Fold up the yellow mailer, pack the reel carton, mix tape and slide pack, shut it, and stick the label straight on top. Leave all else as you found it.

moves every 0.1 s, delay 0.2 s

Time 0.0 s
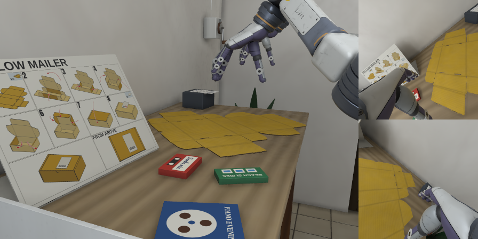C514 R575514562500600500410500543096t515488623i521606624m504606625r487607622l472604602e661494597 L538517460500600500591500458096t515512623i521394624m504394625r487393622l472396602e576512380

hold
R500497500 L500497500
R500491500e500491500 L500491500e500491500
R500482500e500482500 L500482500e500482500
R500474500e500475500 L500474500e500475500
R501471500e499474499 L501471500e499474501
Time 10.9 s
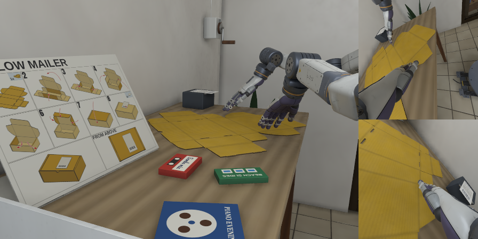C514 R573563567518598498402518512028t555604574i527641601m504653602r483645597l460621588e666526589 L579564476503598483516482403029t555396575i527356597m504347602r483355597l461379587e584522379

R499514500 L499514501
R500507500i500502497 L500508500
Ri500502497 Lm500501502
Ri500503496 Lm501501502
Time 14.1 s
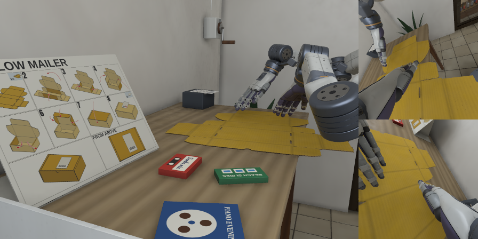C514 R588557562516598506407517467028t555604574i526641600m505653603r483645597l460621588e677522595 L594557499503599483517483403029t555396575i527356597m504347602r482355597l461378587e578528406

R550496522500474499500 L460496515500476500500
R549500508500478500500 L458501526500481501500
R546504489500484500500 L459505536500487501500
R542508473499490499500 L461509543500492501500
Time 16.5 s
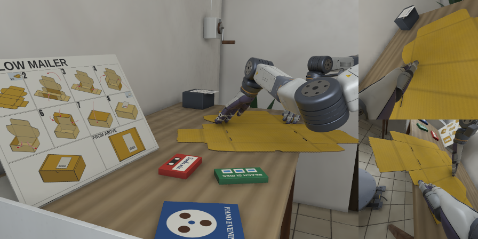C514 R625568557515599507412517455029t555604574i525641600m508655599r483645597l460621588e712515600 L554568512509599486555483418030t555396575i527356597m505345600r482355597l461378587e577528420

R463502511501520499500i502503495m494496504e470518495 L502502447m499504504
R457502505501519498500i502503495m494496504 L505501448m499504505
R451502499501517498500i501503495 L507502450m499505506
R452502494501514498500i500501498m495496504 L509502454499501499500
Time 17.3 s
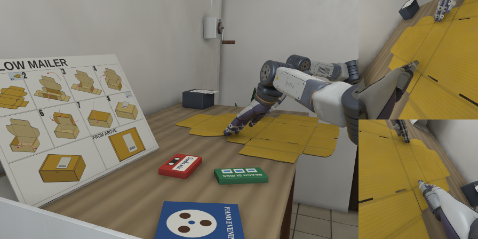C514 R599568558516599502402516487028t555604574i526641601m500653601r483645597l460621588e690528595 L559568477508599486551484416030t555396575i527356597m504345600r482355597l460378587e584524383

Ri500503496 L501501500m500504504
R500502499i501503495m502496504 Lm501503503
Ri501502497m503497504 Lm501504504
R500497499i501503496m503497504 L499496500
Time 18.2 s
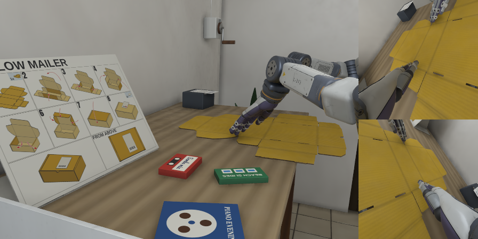C514 R601564557516599502403516484027t555604574i527643598m504650606r483645597l460621588e690526596 L559564475508599486549484414028t555396575i527356597m504350606r482355597l460378587e584522379

R537506494495476510500i500502497 L452514480519518505500
R537505493495475511500i500500499m499501499 L449514480520519506500m500499499
R535505492495476510500i500499501l499504495 L449513482520519506500
R534505491495476507500 L449514484520519506500
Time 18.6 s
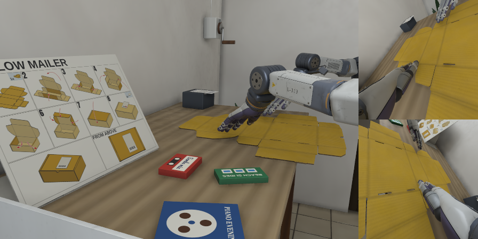C514 R614565555502600500411502454030t555604574i527645595m505653602r483645597l461618591e708519599 L541568469502600509527508404029t555396575i527356597m504347602r482355597l460378587e589521372

R533505490496477504500 L450515488519519506500
R529504489498480502500l500503496 L458517497514517504500
R524503490499483501500 L465518505509515503500
R524503489500483500500 L471517508505513502500
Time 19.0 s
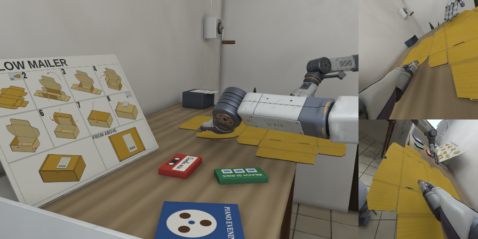C514 R625566551496600495427494432030t555604574i527644597m504653602r483645597l460620588e719511600 L524573465501595531504531405029t555396575i527356597m504347602r482355597l460378587e586529383

R527504487500481499500 L482510506503508501500
R531504484500479499500 L493504502
R530504482499479500500
R525506483499482500500
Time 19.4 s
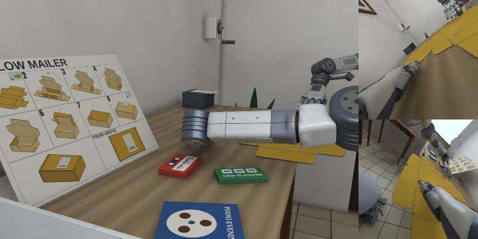C514 R635568546496600495447493416029t555604574i527644597m504653602r483645597l461620588e722508600 L515578468505592538490538408029t555396575i527356597m504347602r482355597l460378587e580529398

R516515489500487499500
R507523495500494499500
R502527499
R501524500 L502500505
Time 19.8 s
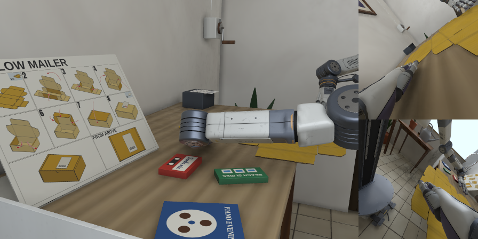C514 R643572540498600494466493406029t555604574i527644597m504653602r483645597l461620588e722510600 L515578468504593538490538408029t555396575i527356597m504347602r482355597l460378587e580529398

R501516500 L509501524501500500500
R500507500r500499501 L516502545503500500500
L520502557504500500500e502512516
R500501501r500499502l499502497 L520502558504500500500e502510518
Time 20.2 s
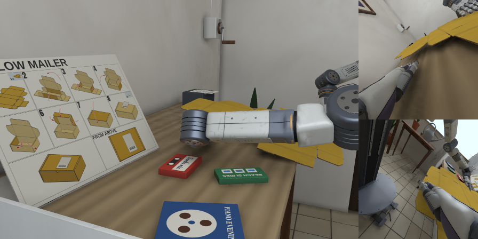C514 R644580540498600493466493406030t555604574i527644597m504654602r482646596l461621588e722513599 L518578476504592539490539409029t555396575i527356597m504347602r482355597l460378587e581532400

Rl499502496 L521502557505500499500e502510521
R500497500r500498502l499502496 L519502553
R500484499499502500500r500499501l499502496 L512501534503500500500
R499472495497505501500l500500499
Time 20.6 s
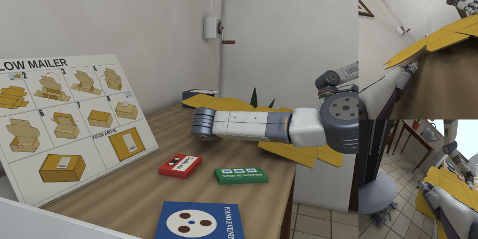C514 R644580540498600493466493406030t555604574i527644597m504654602r483646597l461621587e722513599 L526579496505590544490544411029t555396575i527356597m504347602r482355597l460378587e582536408

R493474487497509502500r500499500l500499500
R484486477497514502500r500499500
R472496465497520502500l499503496
R464500455497524503500r500501499
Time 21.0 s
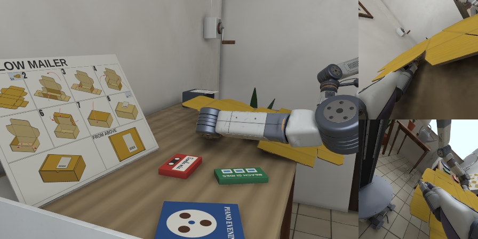C514 R642571537495599490459489409030t555604574i527644597m504654602r483644598l461619590e722511599 L528579502505589545490545411029t555396575i527356597m504347602r482355597l460378587e582536410

R458500447496526504500
R456499445496527504500
R455498446496527504500
R456498448497526504500
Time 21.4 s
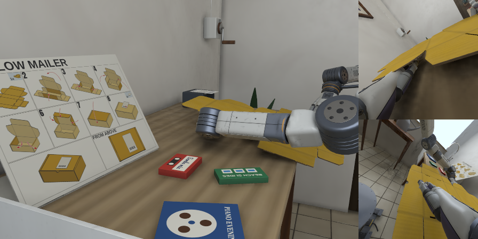C514 R627571519488599488433484428030t555604574i527644597m504654602r483645597l460620588e710533591 L528579502505589545490545411029t555396575i527356597m504347602r482355597l460378587e582536410

R460500453498523504500
R467503461498519503500
R479513476499512502500
R490524488500506501500
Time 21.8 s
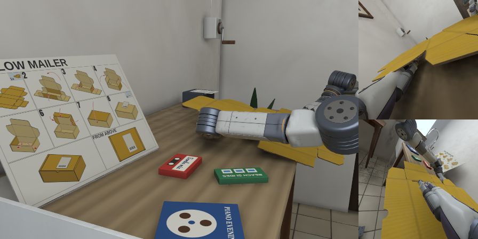C514 R608571499480597489413477457030t555604574i527644597m504654602r483645597l460620588e696558568 L528579502505589545490545411029t555396575i527356597m504347602r482355597l460378587e582536410

R497532497
R500531499 L501497501501501500500
R501524500r500499502 L504488504507507499500
Rr500499502l500502497 L509478505511513498500
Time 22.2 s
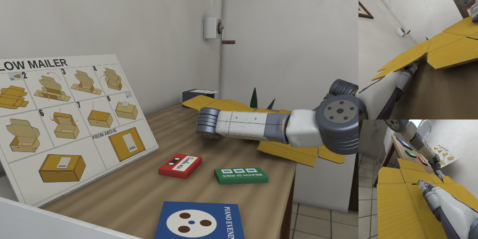C514 R605579496476597490411474462032t555604574i527645595m503657598r482647595l460621588e699561562 L528579502505589545489546412029t555396575i527356597m504347602r482355597l460378587e582536410

Ri500497504m502496505r500497503l500502497 L519469501509516498500
Rm502495506r501497504 L530467493503515499500
Ri500496505m502494507r501495506l500501497 L540473486498514500500t503500499
Rr501496505l500501497 L546484481496512501500e507498463
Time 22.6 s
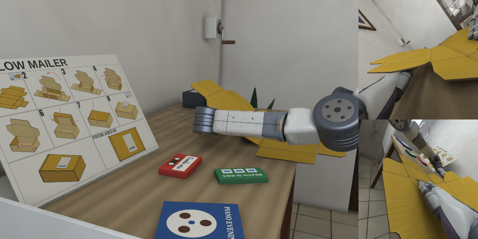C514 R605581496474596489412472462033t555604574i527646593m504658596r482648594l460622586e701561562 L533570503514584553477555420029t552395575i527356597m504347602r482355597l460378587e582536410

Ri501495506m502494508r501495506l500501497 L548498478494508502500t504501498
Ri501495506m502494508r501494507l500501496 L549507476494504502500t505501499
Ri500494507m502492509 L548517476496501501500t506502499
Ri500494507m502490511r501493508l500500498 L542522479499498500500t506502500i499502502
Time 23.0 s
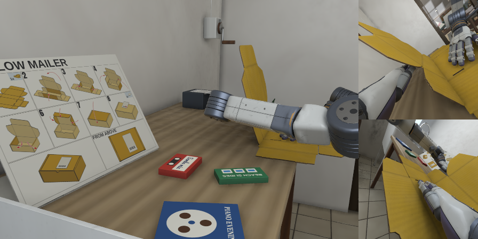C514 R605581496473596489412471462033t555604574i527646594m504657597r482647595l460623586e701561562 L554565494519588544465548420028t552394574i527356597m504347602r482355597l460378587e586536394

Ri500494507l500500501 L526517487i500500499
Ri500493507r501493508l500501501 Lt504502501i500500499
Rm502490511l500500502 Lt504502501i500499498
Ri500493507m502489511r501493508 L499502500t506503501
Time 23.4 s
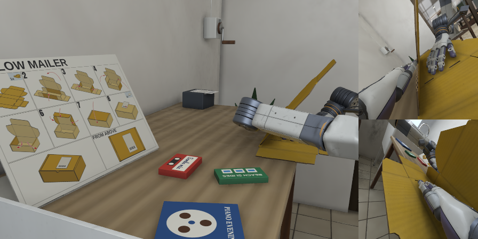C514 R605581496473596489412471463031t555604574i527645596m504656599r482646596l460623584e701561562 L565571488518588544467547418028t554395574i527357597m504347602r482355597l460378587e593538384

Rm502489511l500499501 Lt506504501
Ri500493507m502489511 L492498502t507504501
Ri500493507r501494506 L479491507t505503501e487494513
Ri500493508m503489511l500499501 L471487512500500501500t506503501
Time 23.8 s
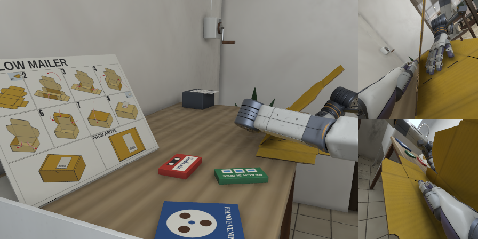C514 R605580496473596489412470463030t555604574i527643596m504655600r482645597l461621587e701561562 L564571488519588543467547418030t557397574i527357597m504347602r482355597l460378587e593538384

Ri500494507m503489512l499502497 L470488513
Ri500493508r501494506 L474492511t503502500
Ri500494507m502489512 L476494510
Rm502488512 L479496508t501500499
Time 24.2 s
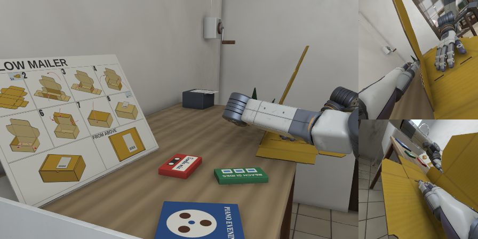C514 R605580496473595489412470463030t555604574i527643597m504654601r482645598l461620589e701561562 L555566492518588543467547418032t561399575i527357597m504347602r482355597l460378587e586536393

Ri500494506 L481498507t498498500
Ri500495505 L483500505l500499498
Ri500495505 L483501504l500498497
Ri500494506 L483503501t497498499
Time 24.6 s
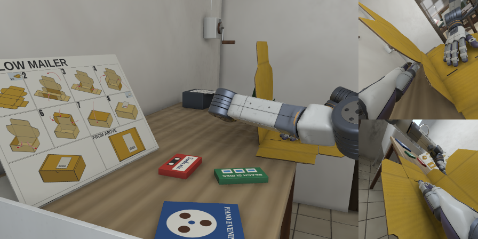C514 R605580496472595488412470463030t555604574i527643598m504654601r482644598l460621588e701561562 L547565496518588543466547418032t560398575i527357597m504347602r482355597l460378587e583534400

Rm503488512 L482504497t496498499
L480506489t497499500
Ri500495505m503487512 L478507480
R503500501502499494500r501495505 L476507468
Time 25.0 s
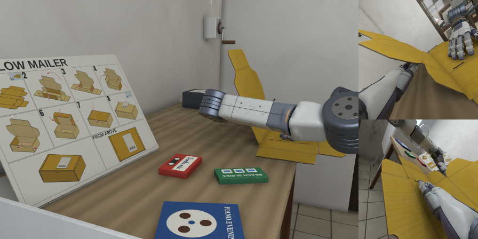C514 R605580496472595488412470463030t555604574i527643597m504654601r482644598l460621588e701561562 L539566495518588544466547418029t555396574i527357597m504347602r482355597l461378587e581533404

R503482502501499495500 L474505457499500500500e494488492
R500469510500497500500 L476498449495500502500e494482482
R497463520497494506500i500502499m500491508r500502499 L480488446488500505500
R496465528494492511500i500504496m498505496r499504496 L487478448482500507500
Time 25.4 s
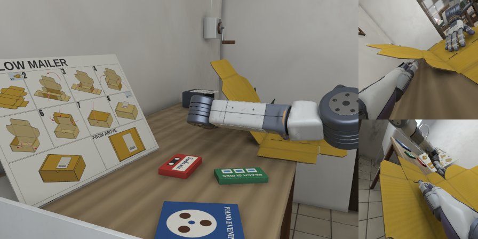C514 R605576496474596488412472462023t555604574i527639602m507645610r483640602l460621588e699560564 L531568482518589543466546418029t555396574i527357597m504347602r482355597l461378587e579529401

R496467530493491513500i500504496m498509492r499504496 L491472451478500508500
R496475523494493510500i500500499m498510491 L494478463482500507500
R497487512497496505500i499500500m499507493 L496488481490500504500
hold
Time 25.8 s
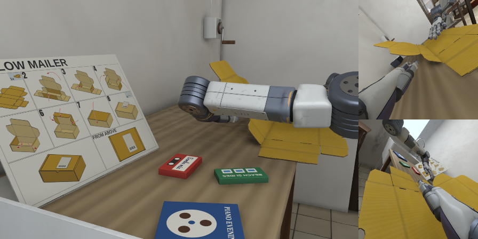C514 R603562506462590478422456456026t556604574i527641600m505648607r482644599l460621588e703549579 L525560461508597521463522410029t555396574i527357597m504347602r482355597l461378587e578519390

Ri500503496
hold
Li500500501l499498498
Ri501503496 Lt512509505i499505506m500503503r500501501
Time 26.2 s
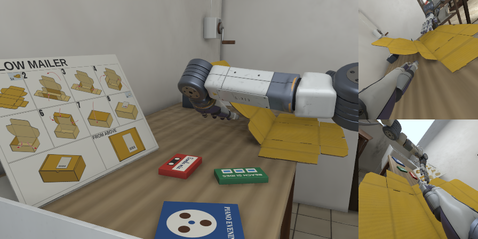C514 R603560508460589476424454455028t555604574i526640601m504653602r482645598l460621588e703548581 L524559459506599516463517409029t555396574i527357597m504347602r482355597l461378587e578518389

Lt523535522i497517517m500514512r501507507l500499499
Rl500499501 Lt512565539i496527521m500528519r503517515l504506507
Rl500502497 Lt475586544i496526518m500536517r504524518l508511512
Lt445581528m499526510r504524515l509513512
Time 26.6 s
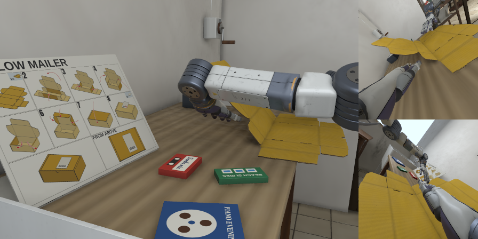C514 R603560508460589476424454455028t555604574i527640601m504653602r482645598l460621588e703548580 L524559459506599516463517409039t574416587i525367608m504356611r483360601l460377585e578518390

Li498512506m499516505r502517508l508513510
Lt468525499m500509502r501513505l504508506
Lt487511498l502504503
Rl500499500 Lt493505499l501502501
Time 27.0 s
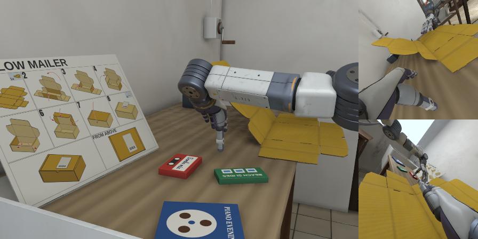C514 R603560508460589476424454455028t555604574i527640601m504653602r482645598l461620588e703548580 L524559459506599516463517409096t522507625i521393624m504391626r487389620l471394601e578518390

Rt512490506i499498502m500497503
Rt523464523i497486513m500485513r501494506
Rt512435539i496478517m500470519r503485514l503498502 Ll500501501
Rt475414544i496472517m499468516r504473519l507492507
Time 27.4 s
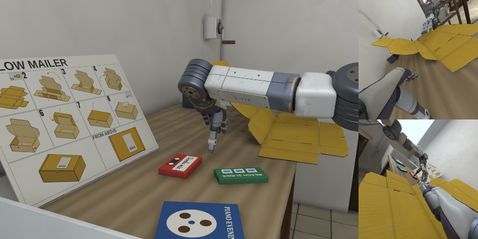C514 R603560508460589476424454455031t562599578i526638604m504651604r482644598l461618591e703548580 L524559459506599516463517409096t515512623i521394624m504393625r487393621l472396602e578518390

Rt445419528i497480510m499469510r504471516l509489509 Ll500500501
Rt448447509l506493505 Ll500499499
Rt473473498r501489504l504496503
Rt489486496 Ll500498499
